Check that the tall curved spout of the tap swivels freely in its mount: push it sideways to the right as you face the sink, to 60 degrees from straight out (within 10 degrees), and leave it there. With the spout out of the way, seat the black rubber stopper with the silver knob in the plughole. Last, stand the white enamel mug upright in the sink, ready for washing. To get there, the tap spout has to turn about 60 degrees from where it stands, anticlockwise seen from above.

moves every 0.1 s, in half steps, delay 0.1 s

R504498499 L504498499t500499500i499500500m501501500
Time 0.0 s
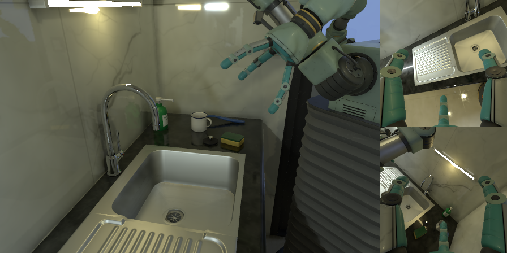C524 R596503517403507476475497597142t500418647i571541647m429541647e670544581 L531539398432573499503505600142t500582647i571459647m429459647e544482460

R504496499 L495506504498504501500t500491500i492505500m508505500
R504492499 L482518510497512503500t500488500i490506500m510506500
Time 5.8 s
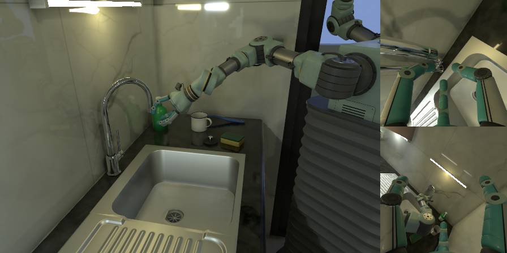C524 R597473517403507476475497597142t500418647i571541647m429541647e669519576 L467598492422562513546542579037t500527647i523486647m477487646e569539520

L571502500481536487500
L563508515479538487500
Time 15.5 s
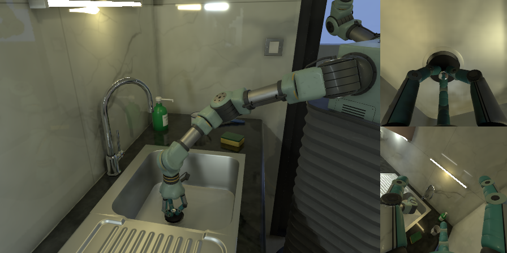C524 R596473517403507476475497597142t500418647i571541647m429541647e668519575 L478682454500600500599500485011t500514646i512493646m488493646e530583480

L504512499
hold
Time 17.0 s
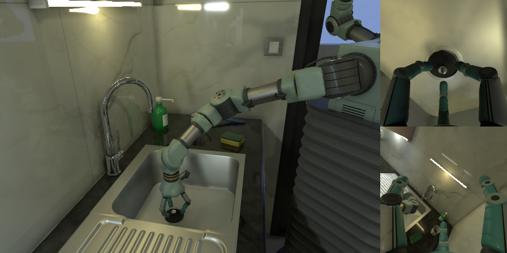C524 R596473517403507476475497597142t500418647i571541647m429541647e668519575 L478678454500600500599500484058t500539646i533481646m470482646e530579482

L508372514507524508500t500524500i519489501m477487500
L508364519509528510500
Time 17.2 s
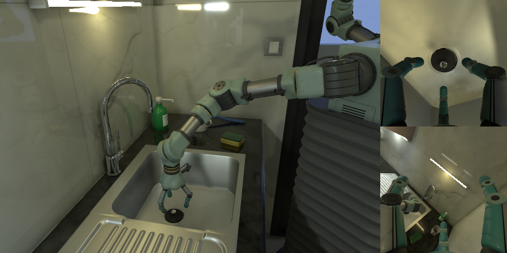C524 R597473517403507476475497597142t500418647i571541647m429541647e668519575 L479669455498600502598502480090t500553647i548472646m455474647e529571485

L510360520509530510500e505376532
L512362526509530510500t500503500e509370522
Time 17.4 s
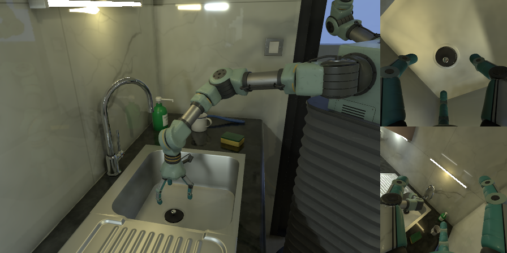C524 R597473517403507476475497597142t500418647i571541647m429541647e668519575 L479658456495600504596506472118t500567647i558466647m443467647e529561489

L517364535509532510500
L520374552509532510500
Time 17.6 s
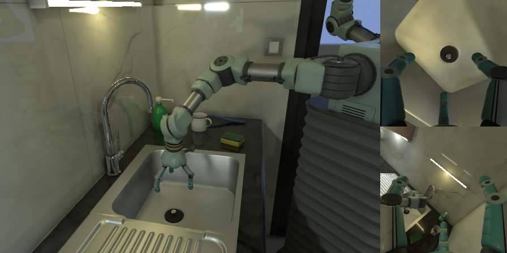C524 R597473517403507476475497597142t500418647i571541647m429541647e668519575 L480646458493599508593509464122t500569647i560465647m440466647e530549491

L525386570511534509500
L531406591512534511500
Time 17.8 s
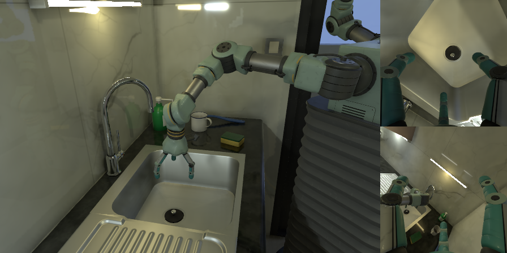C524 R597472517403507476475497597142t500418647i571541647m429541647e668519575 L481635462491599511589514456123t500570647i560465647m440465647e532538493

L535420604512534511500
L539434616510532512500e571440548
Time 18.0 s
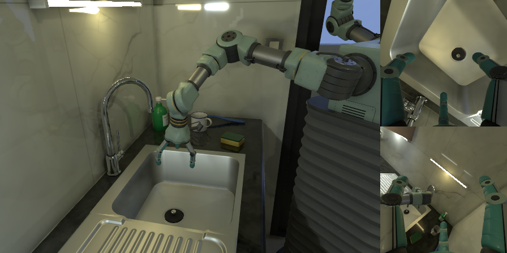C524 R597473517403507476475497597142t500418647i571541647m429541647e668519575 L483627470489598516583518447123t500570647i560465647m440465647e536530496

L540442620509530510500
L541446621509530510500
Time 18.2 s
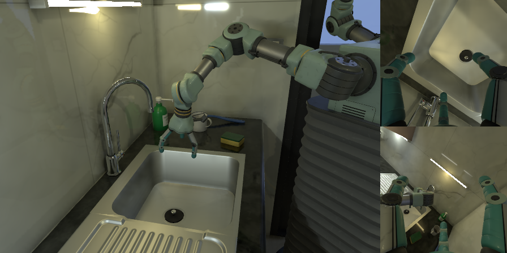C524 R597473517403507476475497597142t500418647i571541647m429541647e668519575 L486621479487597520577522440123t500570647i560465647m440465647e542525500

L541450621511530509500
L541456623511532509500
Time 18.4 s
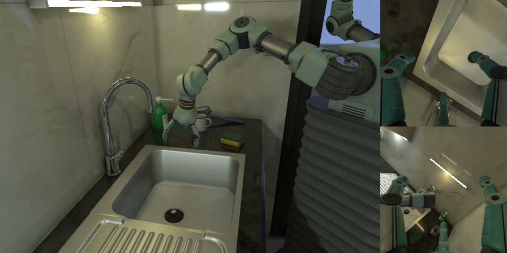C524 R597473517403507476475497597142t500418647i571541647m429541647e668519575 L489616490486596523571526434123t500570647i560465647m440465647e549520504

L541464623511532509500e567484534
L541472621512532511500e562492532
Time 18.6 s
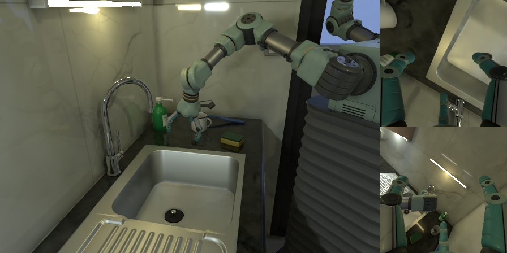C524 R597473517403507476475497597142t500418647i571541647m429541647e668519575 L492613498486595527565529430123t500570647i560465647m440465647e555518508

L540478618512530511500e557498529
L539486616509530510500e550508529
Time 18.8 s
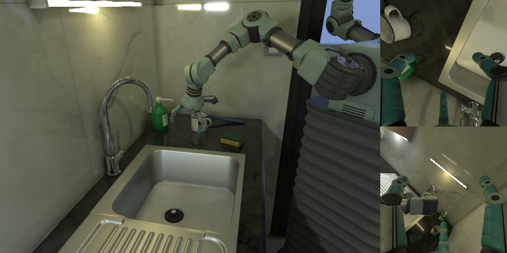C524 R597473517403507476475497597142t500418647i571541647m429541647e668519575 L496610512486594532555534424123t500570647i560465647m440465647e561517511

L537492616509530510500e545514526
L537496616509530510500
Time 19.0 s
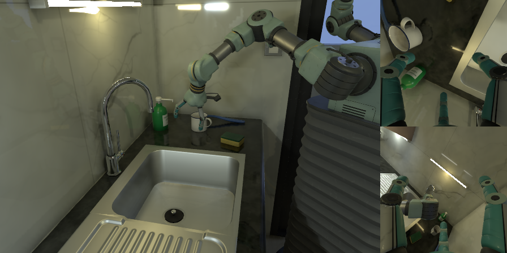C524 R597473517403507476475497597142t500418647i571541647m429541647e668519575 L499609522486592536547538421123t500570647i560465647m440465647e566516513

L537498616511530509500
L538498614511528509500
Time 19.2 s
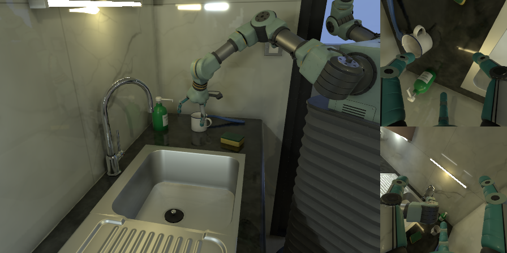C524 R597473517403507476475497597142t500418647i571541647m429541647e668519575 L502608532487591539539541418123t500570647i560465647m440465647e570518515

L537498608511528509500
L531498589509524510500
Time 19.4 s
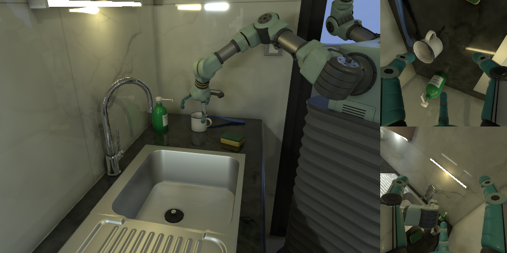C524 R597473517403507476475497597142t500418647i571541647m429541647e668519575 L504608540488590542533544416123t500570647i560465647m440465647e573520517

L523496568506518507500e511518509
L513498538504510505500e501510504
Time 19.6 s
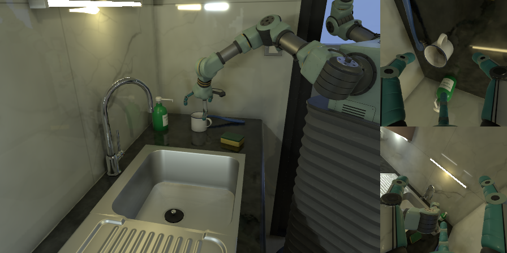C524 R597473517403507476475497597142t500418647i571541647m429541647e668519575 L508608552489588547523548415123t500570647i560465647m440465647e576522519

L505496517502504501500e496506501
hold
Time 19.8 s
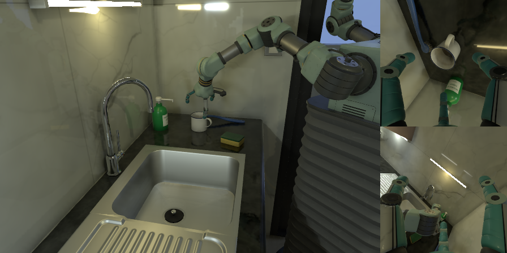C524 R597473517403507476475497597142t500418647i571541647m429541647e668519575 L509608556490587548518549415123t500570647i560465647m440465647e577522519

hold
L501498496
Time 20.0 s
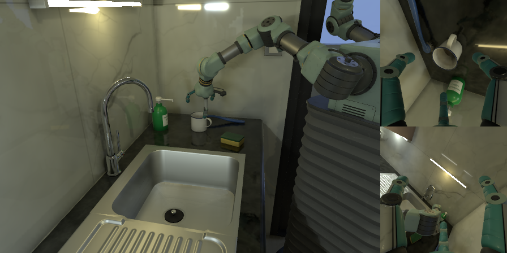C524 R597473517403507476475497597142t500418647i571541647m429541647e668519575 L509608557490587548518549415123t500570647i560465647m440465647e577522519

L501500498
L498514501
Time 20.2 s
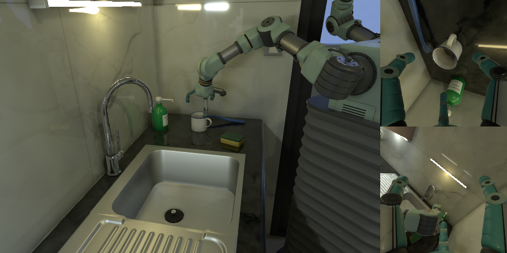C524 R597473517403507476475497597142t500418647i571541647m429541647e668519575 L509608557490587548518549415123t500570647i560465647m440465647e576522519

L494530508
L490550516502500501500
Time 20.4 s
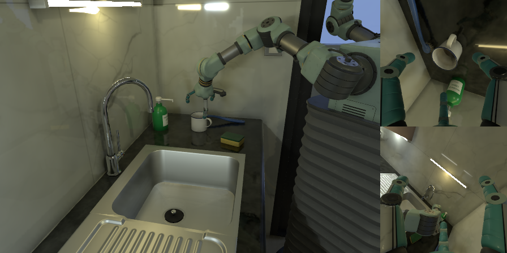C524 R597473517403507476475497597142t500418647i571541647m429541647e668519575 L509610557490587548518549415123t500570647i560465647m440465647e576523519

L490564522
L490570524
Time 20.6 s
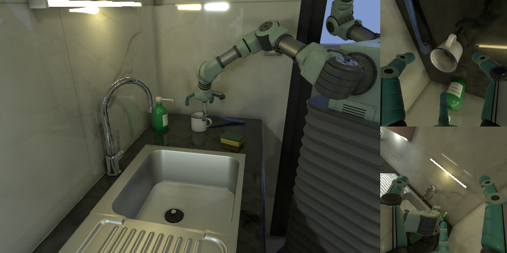C524 R597473517403507476475497597142t500418647i571541647m429541647e668519575 L508614559490587549518550415123t500570647i560465647m440465646e575526520

L494566523
L496556520
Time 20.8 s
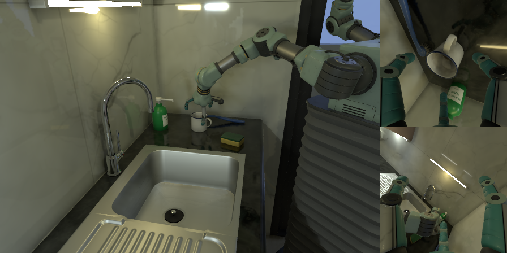C524 R597473517403507476475497597142t500418647i571541647m429541647e668519575 L507621561490586549518550415123t500570647i560465647m440465646e573531520

L499546517e479542498
L498538515e480540498
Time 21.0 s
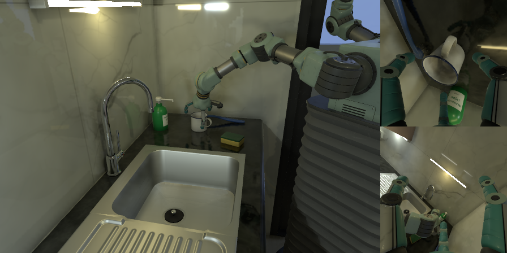C524 R597473517403507476475497597142t500418647i571541647m429541647e668519575 L507626563490586549518550415123t500570647i560465647m440465646e572536521

L499532511
L500520506
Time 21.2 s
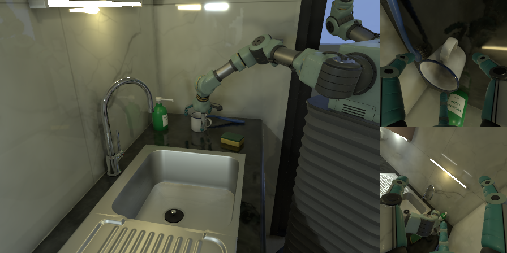C524 R597473517403507476475497597142t500418647i571541647m429541647e668519575 L506629565490586549518550415123t500570647i560465647m440465646e571539520

L501508502
hold
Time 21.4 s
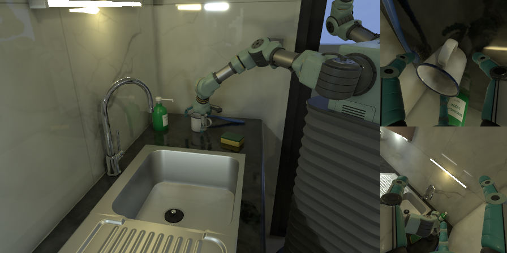C524 R597473517403507476475497597142t500418647i571541647m429541647e668519575 L506631565489586549518550415123t500570647i560465647m440465646e570541520

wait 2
Lt500494500i496502500m505503500
hold
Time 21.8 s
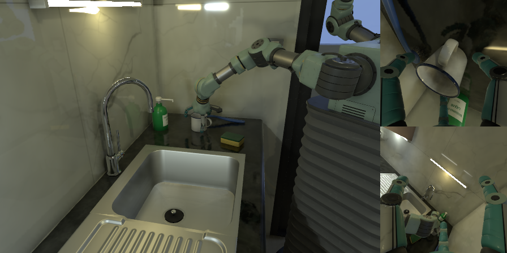C524 R597473517403507476475497597142t500418647i571541647m429541647e668519575 L506631566489586549518550415123t500570647i560465647m440465646e570542521

Li496503500
Li496503500m505503500
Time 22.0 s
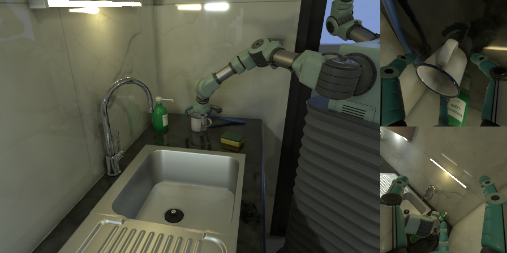C524 R597473517403507476475497597142t500418647i571541647m429541647e668519575 L506631566489586549518550415116t500566647i558466647m443467646e570542521

Lt500499500i496503500m505503500
Lt500498500i496502500m505503500
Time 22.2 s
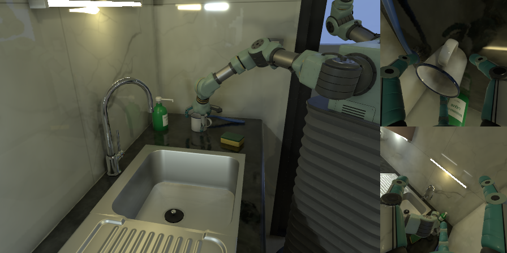C524 R597473517403507476475497597142t500418647i571541647m429541647e668519575 L506631566489586549518550415110t500564647i555468647m446469646e570542521

Lt500497500i496502500m505503500
Lt500496500i496502500m505503500
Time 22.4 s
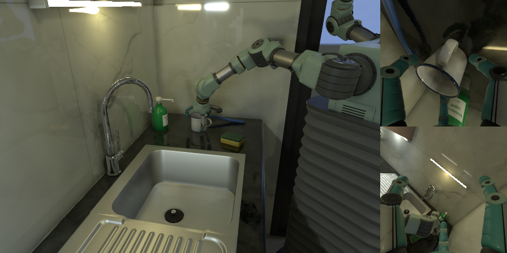C524 R597473517403507476475497597142t500418647i571541647m429541647e668519575 L506631566489586549518550415105t500563647i553470647m449471646e570542521

Lt500496500i496502500m505503500
Lt500496500i496503500m505503500
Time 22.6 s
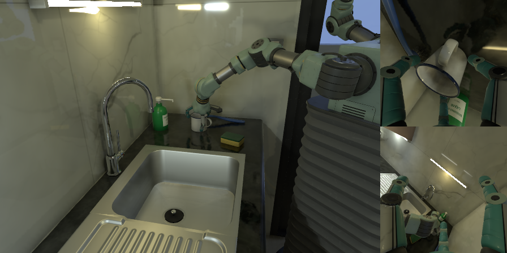C524 R597473517403507476475497597142t500418647i571541647m429541647e668519575 L506631566489586549518550415101t500561647i551471647m452472646e570542521

Lt500496500i496503500m505503500
Lt500496500i496503500m505503500
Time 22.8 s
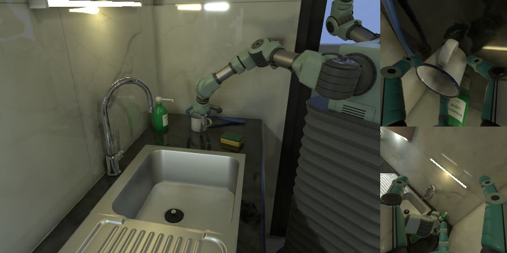C524 R597473517403507476475497597142t500418647i571541647m429541647e668519575 L506631566489586549518550415094t500558647i548472647m455474646e570542521

Lt500496500i495502500m505503500
Lt500496500i495502500m504502500
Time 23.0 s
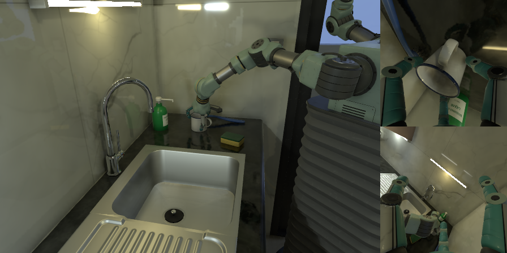C524 R597473517403507476475497597142t500418647i571541647m429541647e668519575 L506631566489586549518550415090t500556647i547474647m457475646e570542521

Lt500496500i499500500m500499500
Lt500496500m499499500
Lt500500499
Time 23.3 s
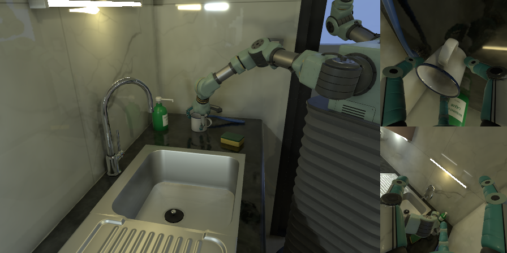C524 R597473517403507476475497597142t500418647i571541647m429541647e668519575 L506631566489586549518550415086t500553647i545474647m458476646e570542521

Lt500493499i489506499m511507498
Lt500485499i479512497m521512496
Lt500479497i472516493m528516492
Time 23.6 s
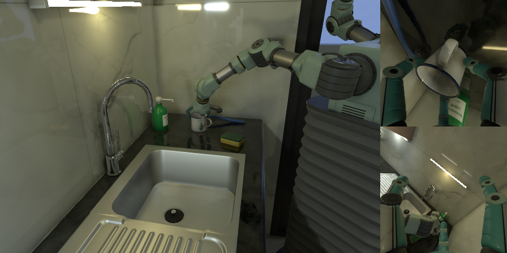C524 R597473517403507476475497597142t500418647i571541647m429541647e668519575 L506631566489586549518550415083t500551646i544475646m459477646e570542521

L501486496
L502464493t500480497m526514493
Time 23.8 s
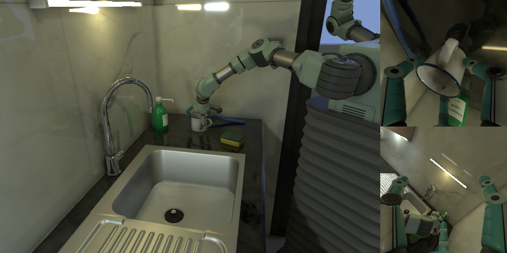C524 R597473517403507476475497597142t500418647i571541647m429541647e668519575 L506631565489586549518550415080t500550646i543476646m460478646e570542521

L499440482
L494424466500496500500i474512494m527513493
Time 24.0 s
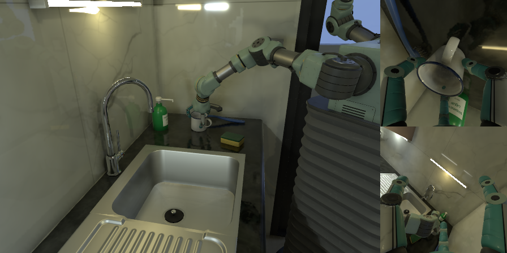C524 R597473517403507476475497597142t500418647i571541647m429541647e668519575 L506630565489586549518550415078t500548646i543478646m460479646e570541521

L484430438500488500500i473511494
L472452408500478500500e488452489
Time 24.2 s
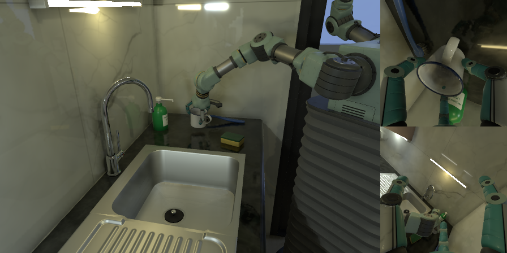C524 R597473517403507476475497597142t500418647i571541647m429541647e668519575 L505622562489586549519550416078t500547646i543478646m460479646e572536520

L460476382500472500500
L453492372500468500500
